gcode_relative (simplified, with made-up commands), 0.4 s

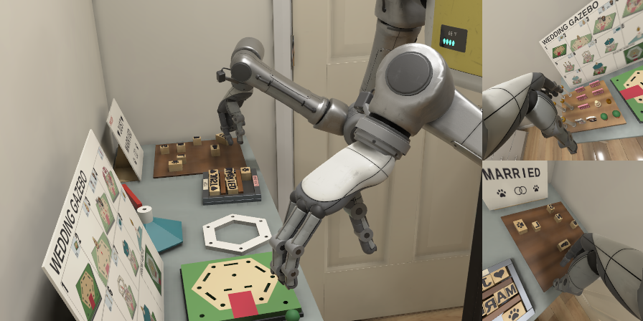R 341 -576 72, 3 35 -94, 15 -93 -34, 17, tips 15 27 134, 16 74 136, 7 47 80, -11 43 71. L 552 200 218, 0 0 -100, -100 0 0, 104, tips 9 10 133, 25 -112 135, 6 -113 135, -11 -113 131. Base. Camera 866 688 596, -36 -84 -39, -91 41 -5

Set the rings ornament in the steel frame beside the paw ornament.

T1 G91 G1 X-12.4 Y-60.6 Z0.9 A-2.1 B-3.5 C-34.1 S16.8
